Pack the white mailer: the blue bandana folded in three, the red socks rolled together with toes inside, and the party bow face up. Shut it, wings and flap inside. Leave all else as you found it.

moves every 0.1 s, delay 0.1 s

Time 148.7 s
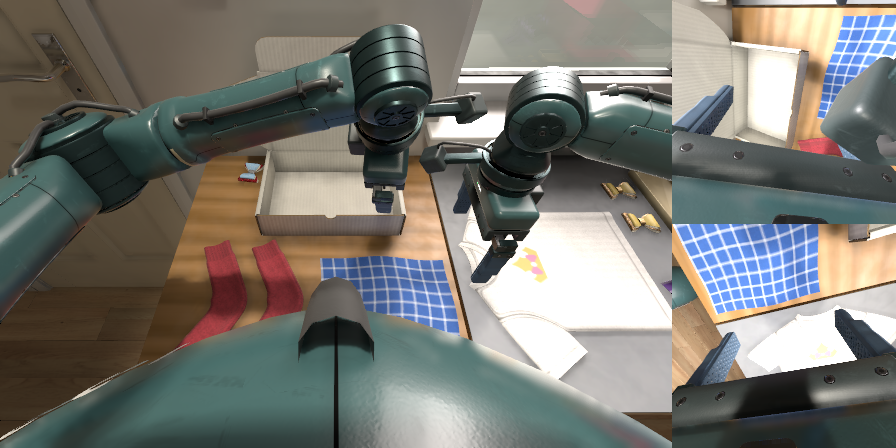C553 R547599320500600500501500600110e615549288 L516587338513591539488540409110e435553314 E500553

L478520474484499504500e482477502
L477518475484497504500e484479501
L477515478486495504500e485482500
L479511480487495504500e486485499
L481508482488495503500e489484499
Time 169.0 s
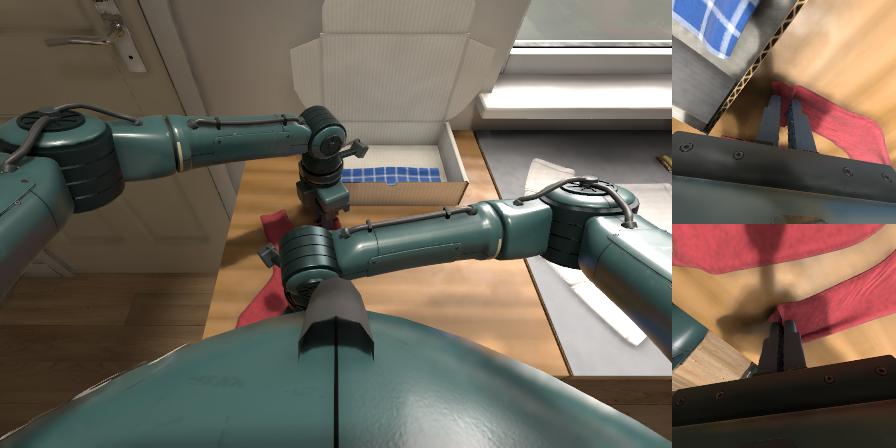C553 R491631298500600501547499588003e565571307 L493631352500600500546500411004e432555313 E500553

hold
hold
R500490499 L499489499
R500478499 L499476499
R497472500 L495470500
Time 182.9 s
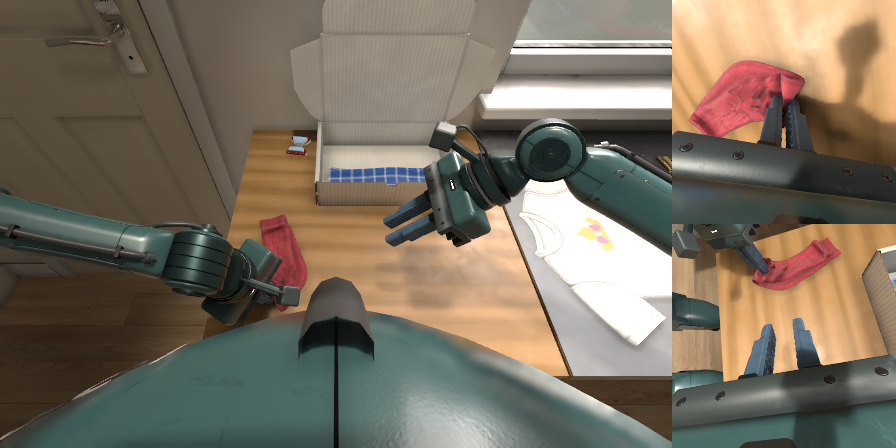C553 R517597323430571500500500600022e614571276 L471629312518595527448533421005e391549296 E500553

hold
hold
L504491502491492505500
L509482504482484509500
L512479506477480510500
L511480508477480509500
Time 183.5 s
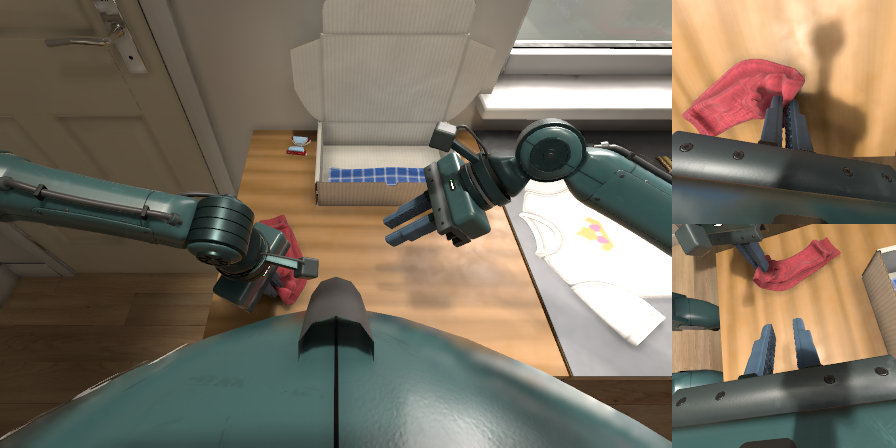C553 R517598323430571500500500600022e614571276 L474623314505600509462510408005e400545303 E500553

L509482513477481508500
L509485518476481506500
L507489522475480503500
L504494523475480501500
L499498525476480500500
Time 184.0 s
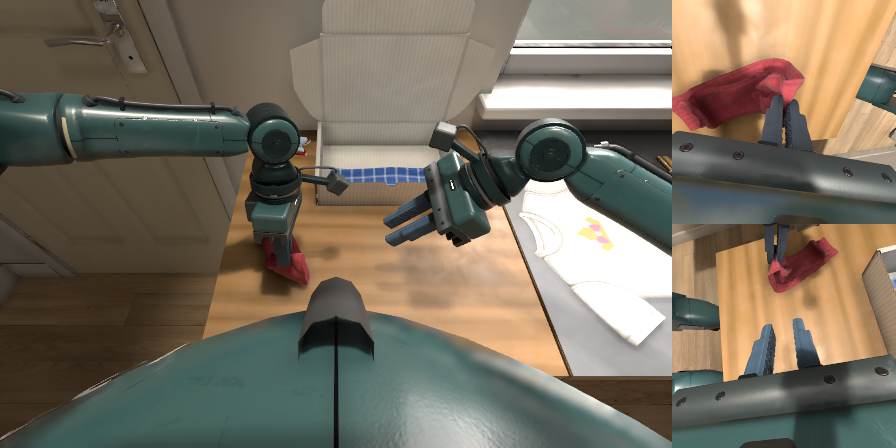C553 R517597323430571500500500600022e614571276 L478616324500594465497465406005e413546310 E500553

L496502525476480499500
L493506523477481497500
L491511521480482496500
L491519519491487499500e517513502
L493524516501493502500e512508501
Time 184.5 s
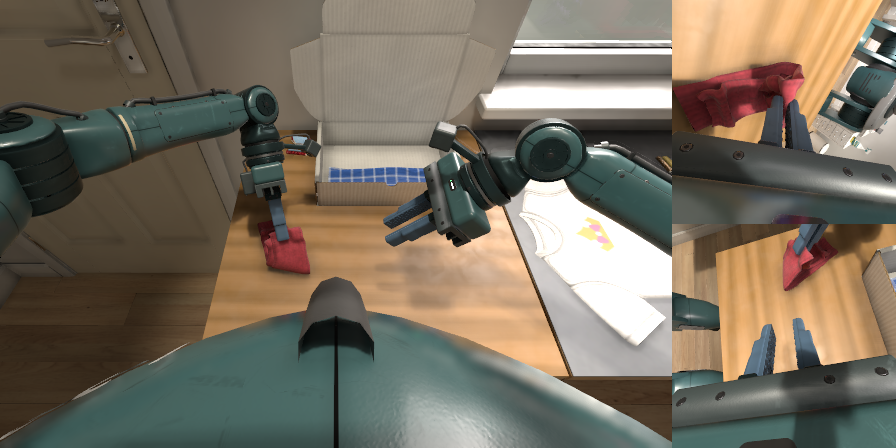C553 R517597323430571500500500600022e614571276 L475621335520575437521434428005e423555311 E500553

L496517510504498502500
L498507504
hold
hold
hold
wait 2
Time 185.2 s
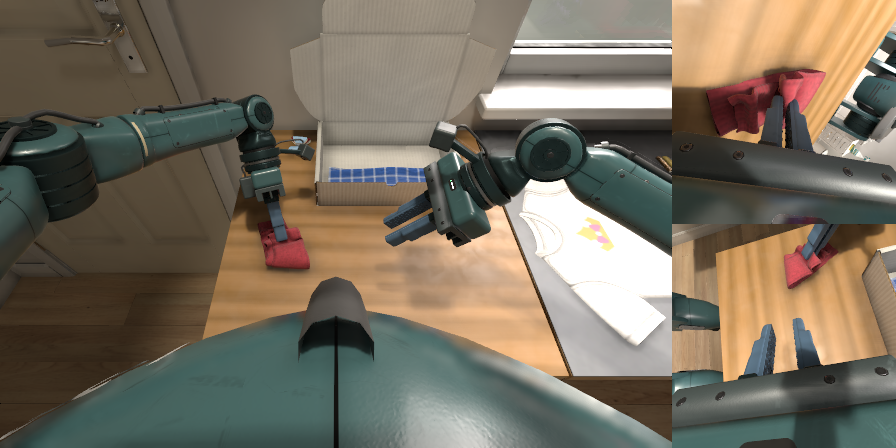C553 R517597323430571500500500600022e614571276 L474625338519578440524437426005e425556311 E500553

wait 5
L500499501500499500519
L499497503
L498491507
L497485510502500501500
L499483505510500503500
L501483498517500506500
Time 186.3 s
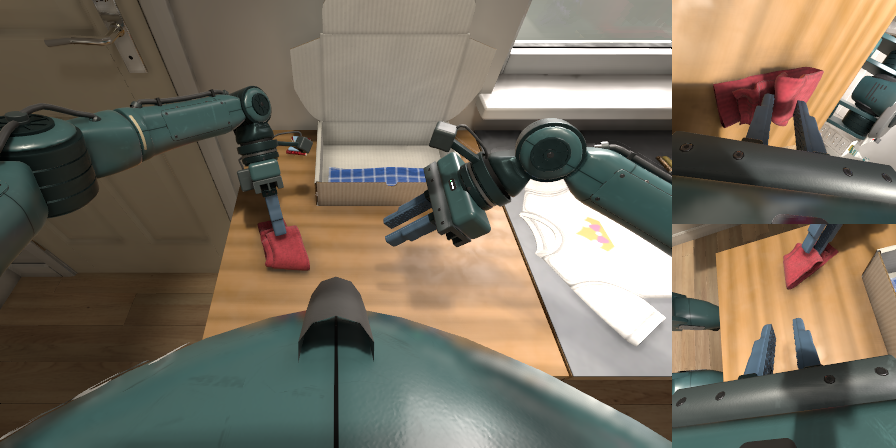C553 R517597323430571500500500600022e614571276 L473620341519580443525440424024e422552311 E500553

L503486491523500508500
L505489486526500509500e469469493
L506494482528500509500
L507500477531501510500
L509505473533501511500
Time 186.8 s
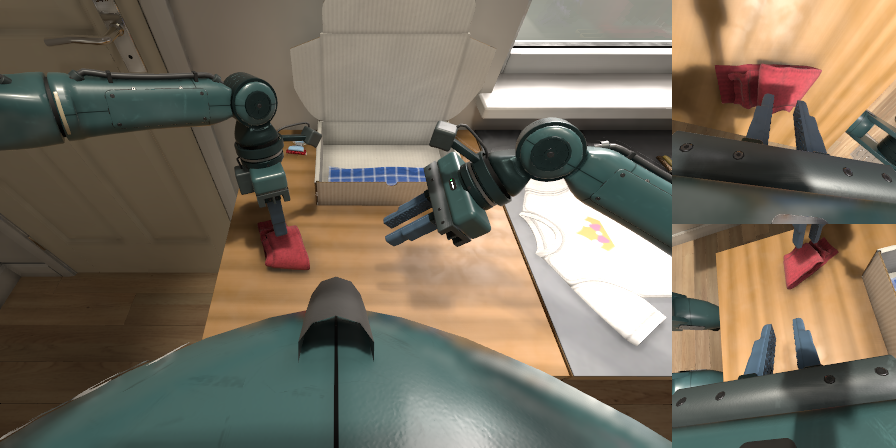C553 R517597323430571500500500600022e614571276 L475615335504599485531485406024e408538308 E500553

L510507471534500512500
L509505477529500509500
L506502489516500504500
L502501497
hold
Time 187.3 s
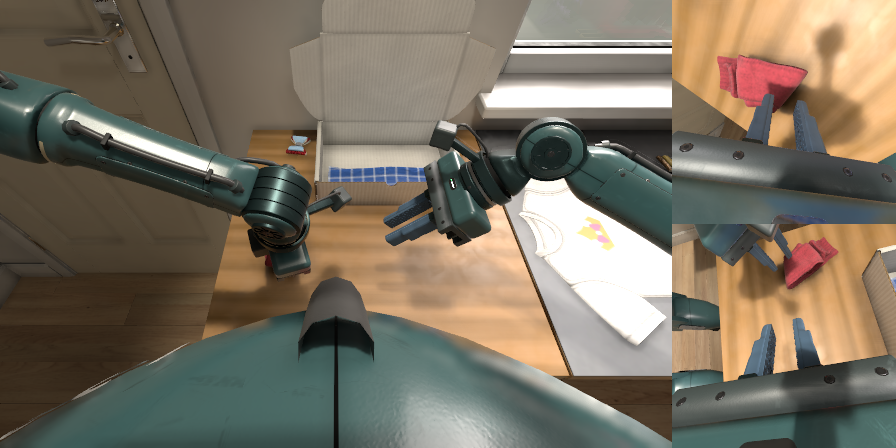C553 R517597323430571500500500600022e614571276 L478617324490595531529533410024e415535311 E500553

L500500500500500500500
hold
hold
L498505502500510500522
L497511505500520500500
L497514506500523500500
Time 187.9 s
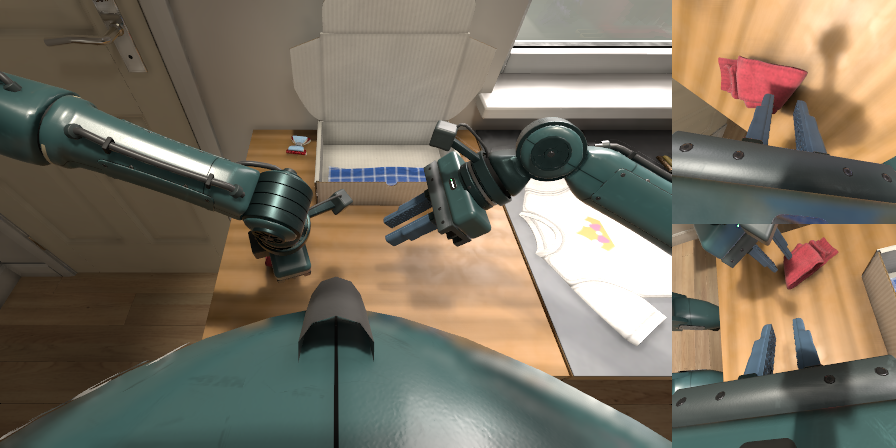C553 R517597323430571500500500600022e614571276 L478618325493594532520533408031e412536310 E500553

L497514505500520500500
L498516505500513500500e495504498
L499517505e500507500
L500514507500501500500e503507501
L501510507e502505501
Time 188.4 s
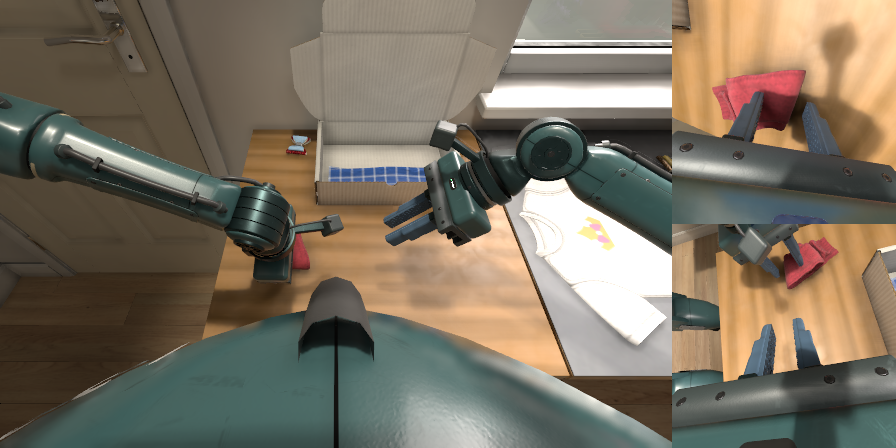C553 R517597323430571500500500600022e614571276 L477627328501595532497532405046e411539309 E500553

L500505505e503502501
L500502502
hold
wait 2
L500500500500500500460
L500500500500500501460
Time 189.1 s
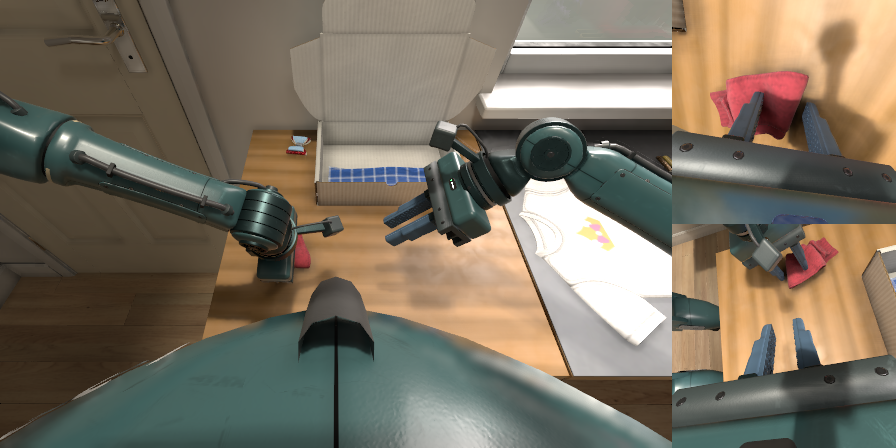C553 R517597323430571500500500600022e614571276 L477629330501595532497532405046e411539310 E500553

L500500500500500500460
hold
hold
L500500500500500500460
L500500500500500500490
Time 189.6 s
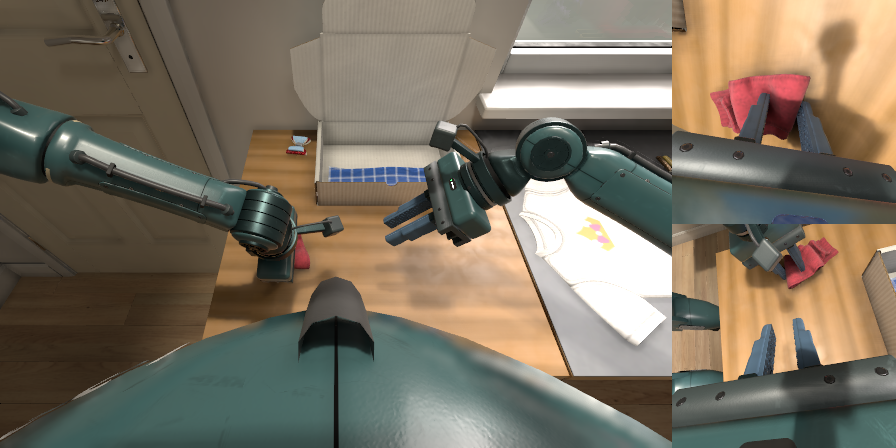C553 R517597323430571500500500600022e614571276 L477629330501595533497533405024e411539310 E500553

L500500500500500500490
L500501500500500500490
L500501500500500500490
L500500500500500500493
L500500500500500500493
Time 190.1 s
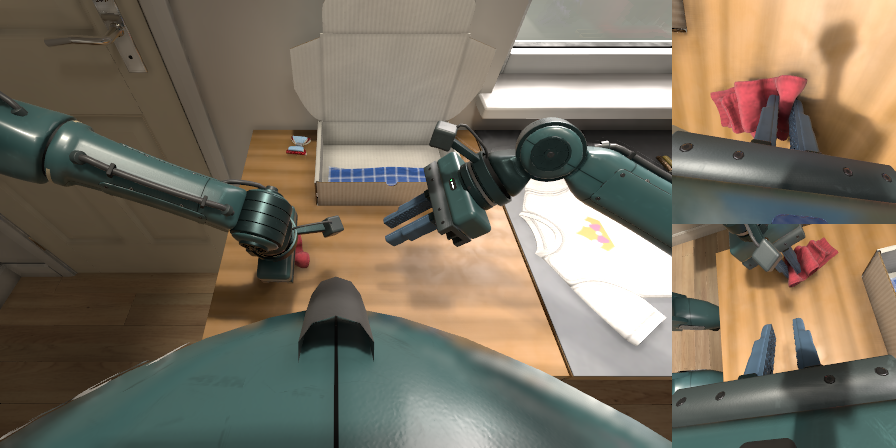C553 R517597323430571500500500600022e614571276 L477629330501594533497533406009e411539310 E500553

L500501500500500500495
L500501500500500500495
hold
L499498501496498500500
L498488505484492500500e495499498
L498478511474487499500e495498498
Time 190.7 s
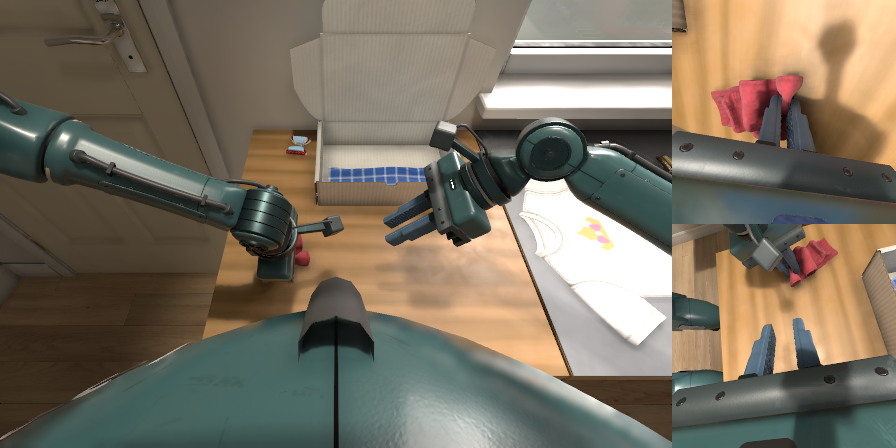C553 R517597323430571500500500600022e614571276 L477628330500596528499528404008e411539309 E500553

L497476516470485497500
L496479519472486495500
L494484522473487494500
L491488525474487494500
L487493527476486493500
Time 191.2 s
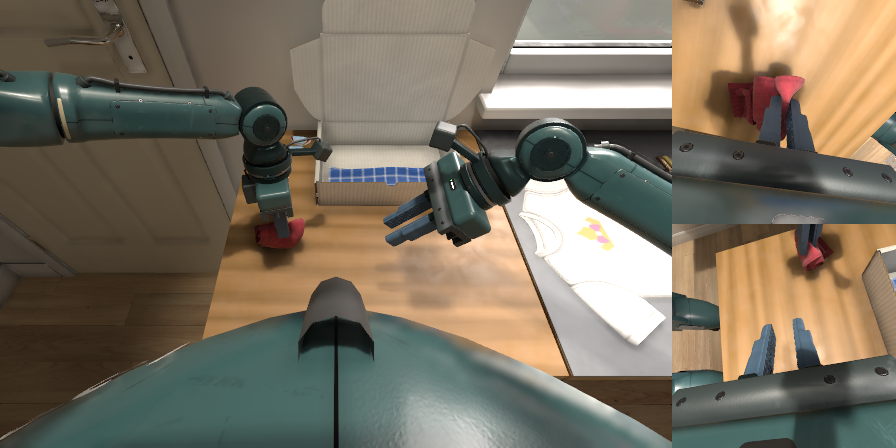C553 R517597323430571500500500600022e614571276 L474617340506597478524477406008e413542310 E500553

L484498527480486493500
L481504526489486496500
L479511525497486499500
L482521521505490503500
L487525516507495505500
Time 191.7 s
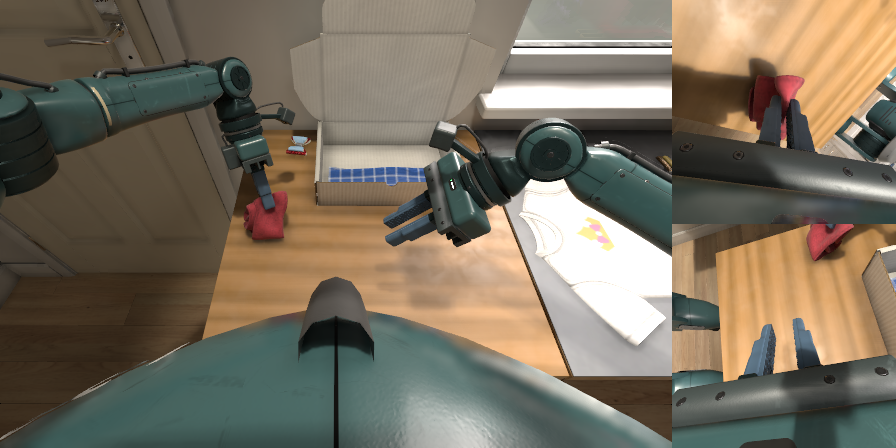C553 R517597323430571500500500600022e614571276 L465619353522589460542454422008e419549311 E500553

L494515509505498503500
L498505503
hold
hold
hold
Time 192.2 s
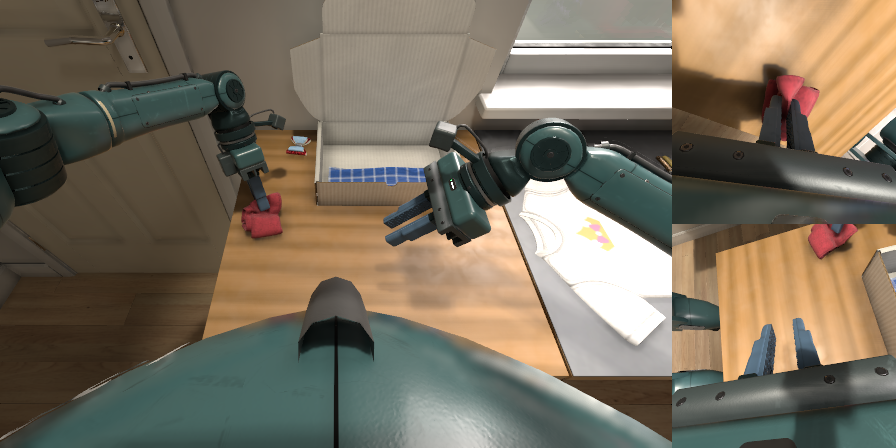C553 R517597323430571500500500600022e614571276 L463624357520592466545461420008e419551311 E500553

L499500501500500501540
L499500502500500501540
L498497504500500500540
L497493506500500500540
L495486509500499500540
L495482510500500500540e504488502
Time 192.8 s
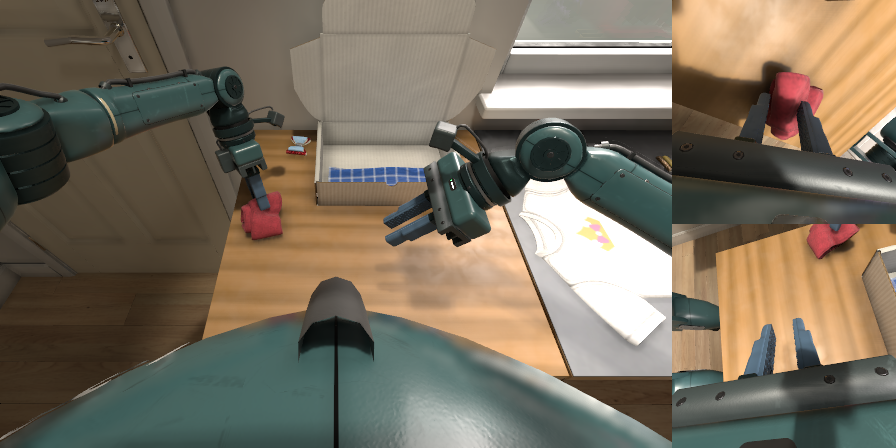C553 R517597323430571500500500600022e614571276 L462622359519592466546461420042e421549312 E500553

L496482507502500501540
L499484502505500503540
L503490494509500506536
L507494487512500507500
L510496484514500507500
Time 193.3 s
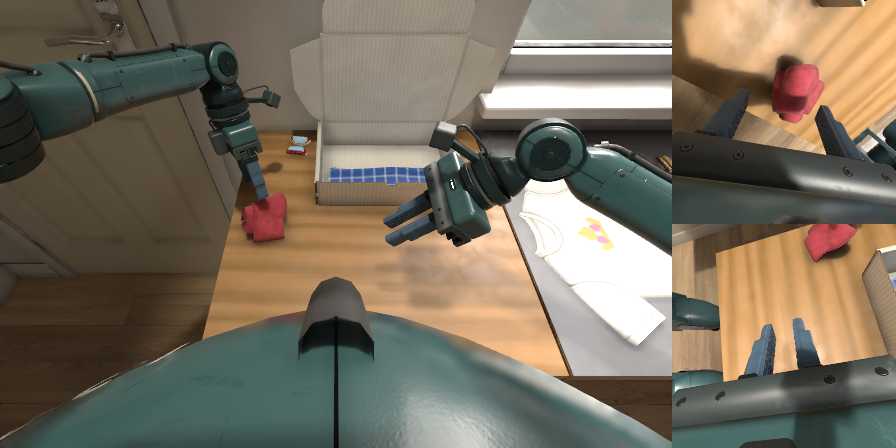C553 R517597323430571500500500600022e614571276 L461615359514596475548472417087e414541311 E500553

L510497483514500508500
L510496483513500508500
L509496484512500507500
L506498490507500504500e497488498
L502499496
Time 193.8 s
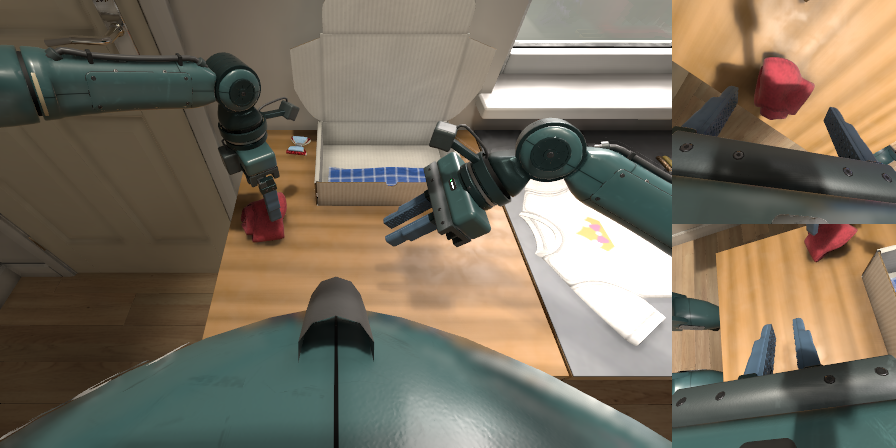C553 R517597323430571500500500600022e614571276 L466613351500600499550499413100e408533309 E500553

L501500499500500500500
L500500500
hold
L499502501500502500510
L495508501500510500500
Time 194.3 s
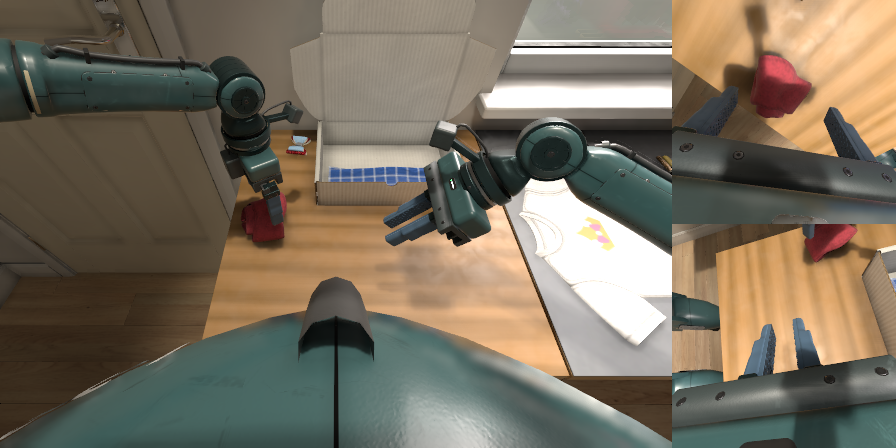C553 R517597323430571500500500600022e614571276 L466612350500600500550500413100e408533309 E500553

L492515502500518500500
L493520502500516500500
L496522500500509500500
L499522500500504500500
L500522500
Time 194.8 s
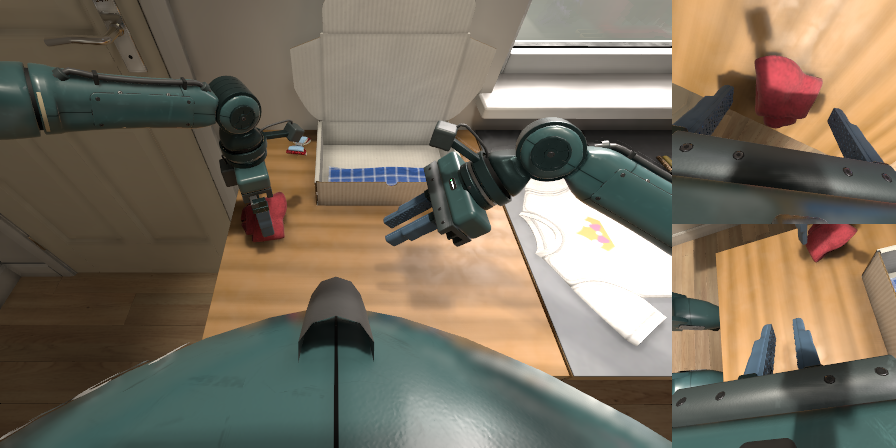C553 R517597323430571500500500600022e614571276 L463621351500600500530500405110e408539308 E500553

L500523500
L499521500e504508501
L500514500
hold
hold
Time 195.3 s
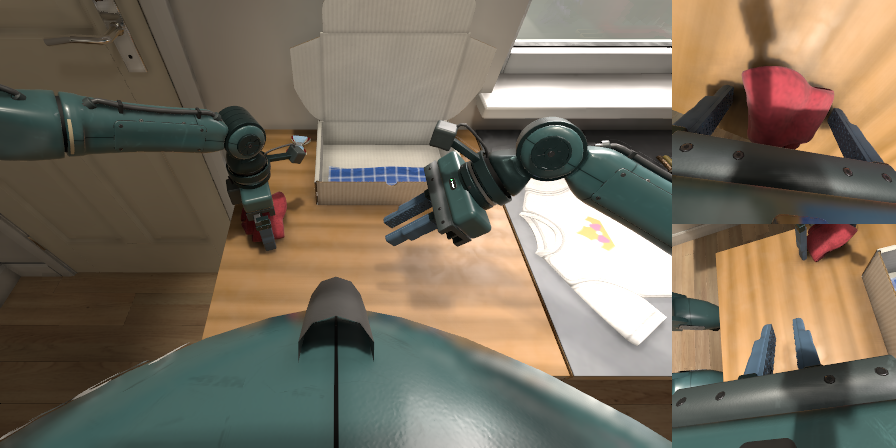C553 R517597323430571500500500600022e614571276 L463631351500600500529500404110e410543309 E500553

hold
hold
L500500500500500501460
L500500500500500501460
L500500500500500501460
L499500500499500501460
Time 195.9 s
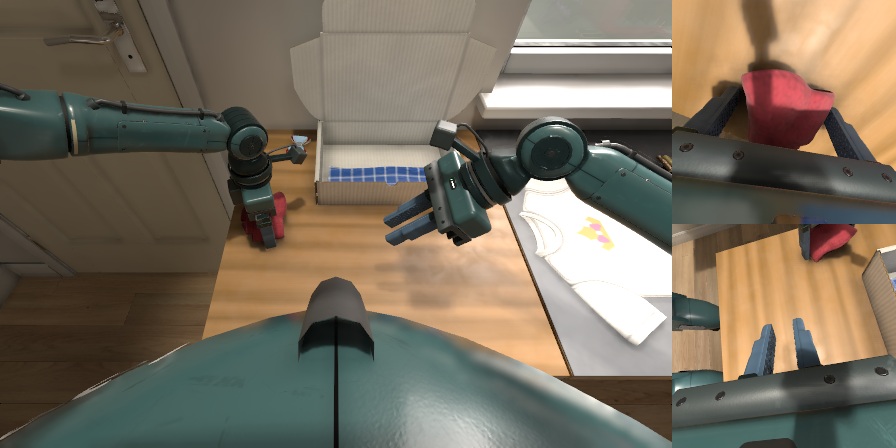C553 R517597323430571500500500600022e614571276 L464631351499600500529500404089e411543309 E500553

L500500500499500502460
L500500500499500502460
L500500500500500502490
L500500500500500501490
L500500500500500500490
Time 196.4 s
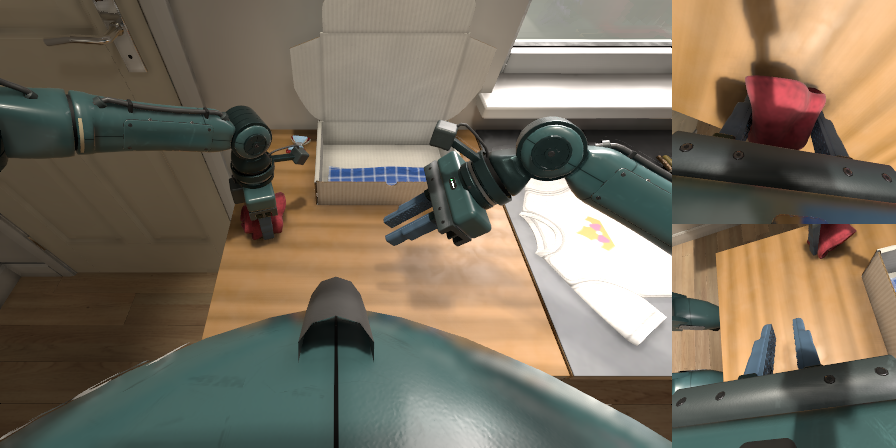C553 R517597323430571500500500600022e614571276 L463631351496600499529500404057e412542310 E500553

L500500500500500499490
L500500500500500499490
L500500500501500498490
L500500500501500498490
L500500500500500499490
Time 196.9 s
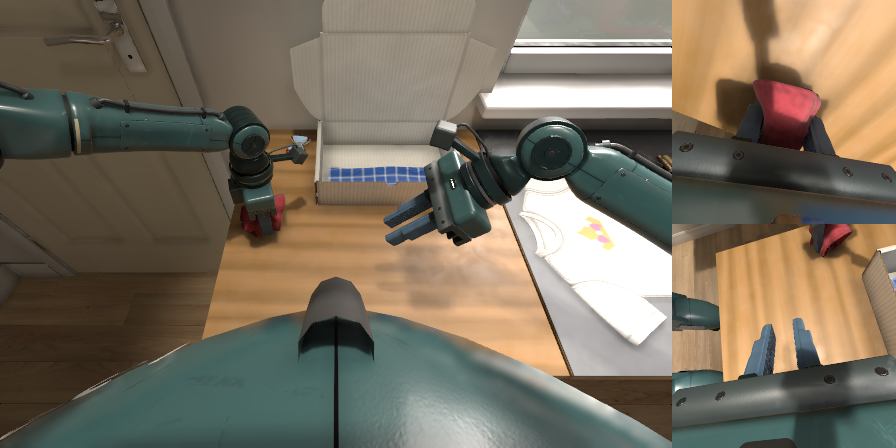C553 R517597323430571500500500600022e614571276 L463631351498600500529500404032e411543309 E500553

L500500500500500499490
L500498500500500499490
L500486500500500499500
L500472500
L500465500
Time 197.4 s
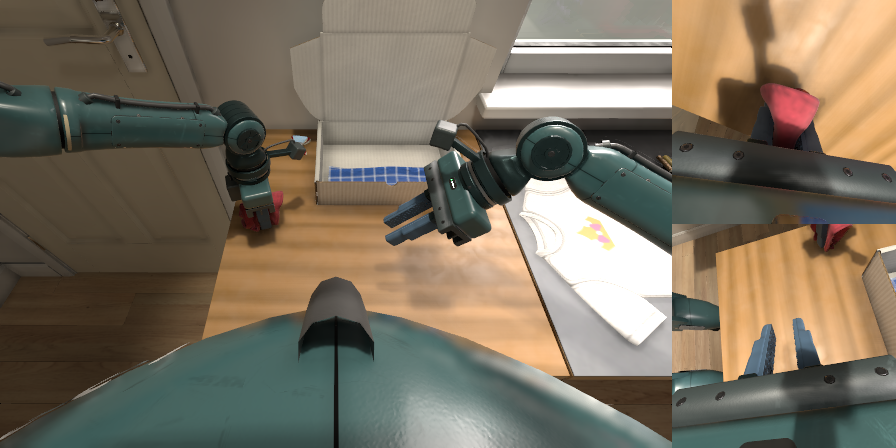C553 R517597323430571500500500600022e614571276 L463625351500600500529500404019e409540309 E500553

L500465499e493480498
L500465500e496479498
L500465500
L500466500
L500467500
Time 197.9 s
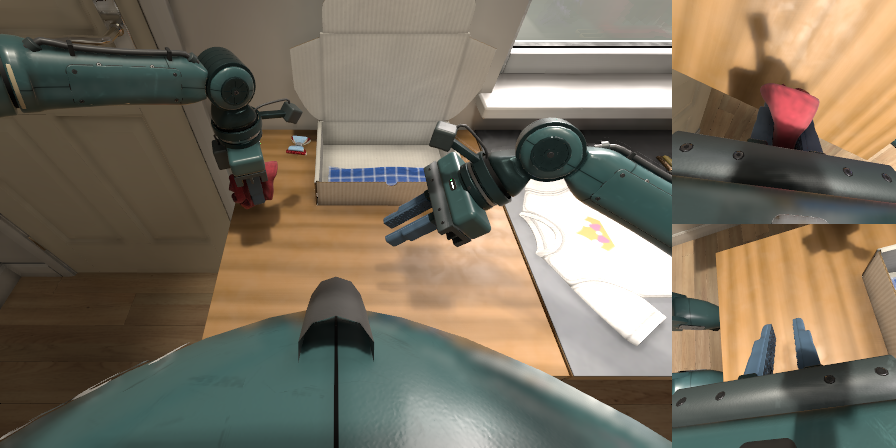C553 R517597323430571500500500600022e614571276 L463606351500600500529500404019e406530307 E500553

L501480500500500500500
L501493500
L500500500
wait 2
B500499500
B501498500
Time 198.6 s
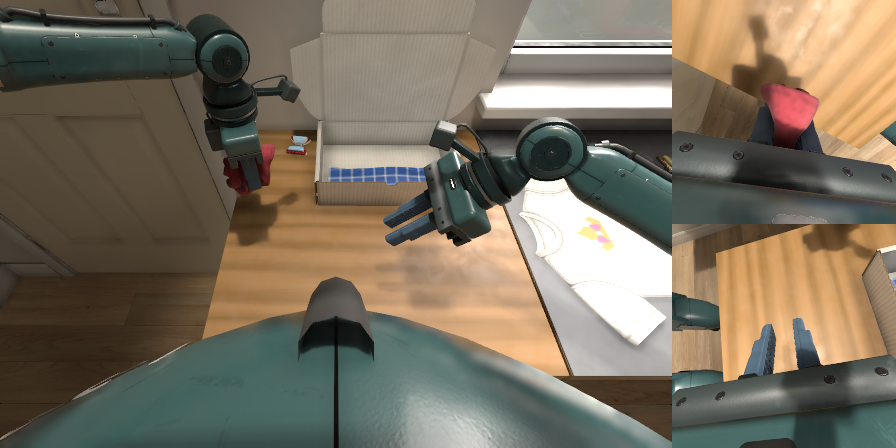C553 R517597323430571500500500600022e614571276 L464601351500600500529500404019e405528307 E500553

B502497500
B502496500
B503495500
B503494500
B504493500
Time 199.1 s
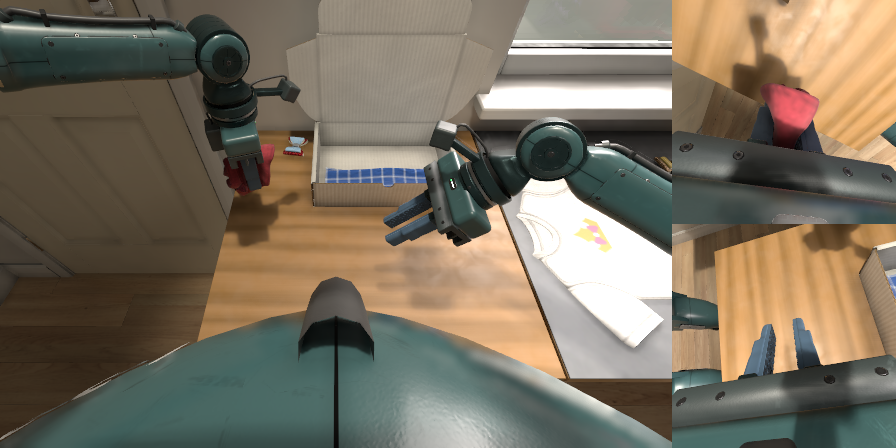C553 R517597323430571500500500600022e614571276 L464601351500600500529500404019e405528307 E500553

B504492500
B505491500
B505491500
B505491500
B504490500
